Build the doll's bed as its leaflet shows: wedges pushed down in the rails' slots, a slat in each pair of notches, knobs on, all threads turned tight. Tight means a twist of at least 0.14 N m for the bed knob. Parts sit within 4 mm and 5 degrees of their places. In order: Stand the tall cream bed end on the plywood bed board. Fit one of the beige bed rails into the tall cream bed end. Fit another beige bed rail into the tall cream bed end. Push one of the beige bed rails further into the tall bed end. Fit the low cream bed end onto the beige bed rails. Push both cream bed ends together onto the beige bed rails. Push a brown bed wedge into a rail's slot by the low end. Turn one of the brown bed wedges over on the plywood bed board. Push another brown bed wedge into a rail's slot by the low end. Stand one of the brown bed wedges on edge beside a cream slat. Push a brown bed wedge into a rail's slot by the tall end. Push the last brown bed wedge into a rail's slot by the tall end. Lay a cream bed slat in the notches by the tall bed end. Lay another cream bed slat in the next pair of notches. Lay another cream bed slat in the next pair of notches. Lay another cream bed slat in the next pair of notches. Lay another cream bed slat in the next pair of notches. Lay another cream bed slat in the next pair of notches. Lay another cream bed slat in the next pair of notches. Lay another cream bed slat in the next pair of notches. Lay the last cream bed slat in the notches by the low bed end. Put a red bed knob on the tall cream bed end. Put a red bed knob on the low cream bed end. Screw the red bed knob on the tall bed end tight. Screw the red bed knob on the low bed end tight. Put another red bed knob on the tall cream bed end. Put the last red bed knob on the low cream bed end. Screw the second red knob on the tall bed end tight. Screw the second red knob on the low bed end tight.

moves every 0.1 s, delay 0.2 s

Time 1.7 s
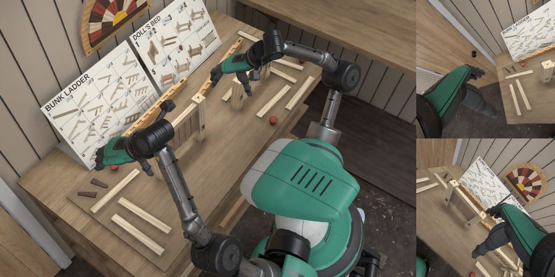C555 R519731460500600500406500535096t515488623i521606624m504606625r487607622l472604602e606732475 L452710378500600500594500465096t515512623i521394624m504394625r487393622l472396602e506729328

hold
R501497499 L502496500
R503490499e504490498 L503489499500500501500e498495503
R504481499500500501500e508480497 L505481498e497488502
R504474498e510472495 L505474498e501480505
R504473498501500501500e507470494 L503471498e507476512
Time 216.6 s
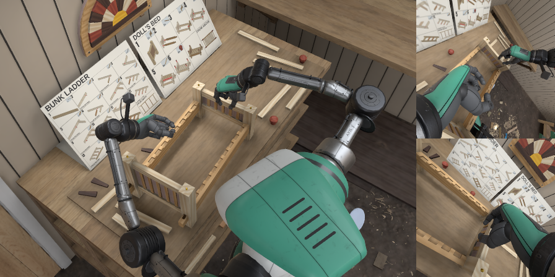C555 R515774478501600500409501542013t516527624i515567625m506543574r490541566l479539559e617729440 L476750433593536491510451413012t517472606i518433608m506457574r490460566l478461560e457758343

R501506499e500508497 L501507499500500501500e499519506
L501500499e500509505
hold
hold
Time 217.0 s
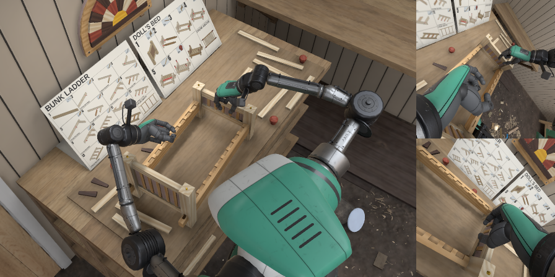C555 R516779478500600499409501542013t516527624i515567625m506543574r490541566l479539559e617733439 L476756433592537491511452413012t517472606i518433608m506457574r490460566l478461560e456768345

hold
R500501500500500500500
L495501499500501502500
L482500497502503506500e490484495
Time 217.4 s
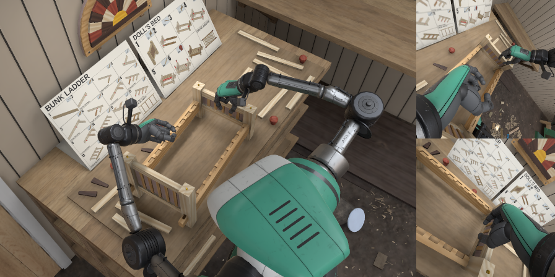C555 R516779478500600500409500542013t516527624i515567625m506543574r490541566l479539559e617733439 L476755433592537491511452413012t517472606i518433608m506457574r490460566l478461560e456769346

L469499494504504511500e482471492
L457498492505505515500e482462490
L451497491505506517500e489461494
L449498491505507518500e497463499
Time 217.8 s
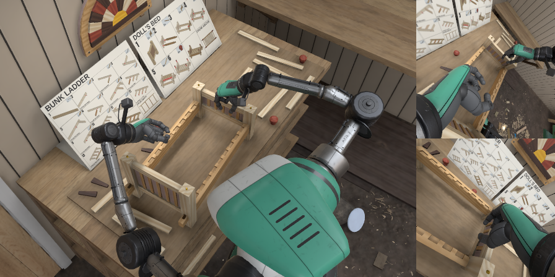C555 R516779478500600500409500542013t516527624i515567625m506543574r490541566l479539559e617733439 L469756432588546488512455411012t517472606i518433608m506457574r490460566l478461560e453762344

L450502491506507519500
R500500500 L452506491506507520500
L453513491506507521500
L456520491506508521500
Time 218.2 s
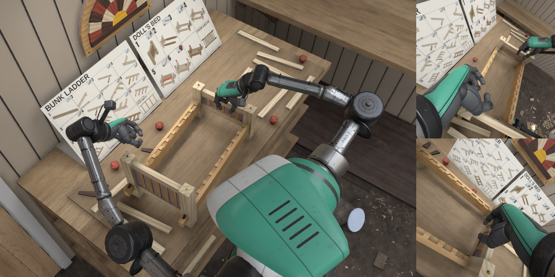C555 R516779478500600500409500542013t516527624i515567625m506543574r490541566l479539559e617733439 L447756428572568485513465407012t517472606i518433608m506457574r490460566l478461560e450747342

L458526492506508521500
L461531492506507520500
L465535493506507519500
L468538493506507519500
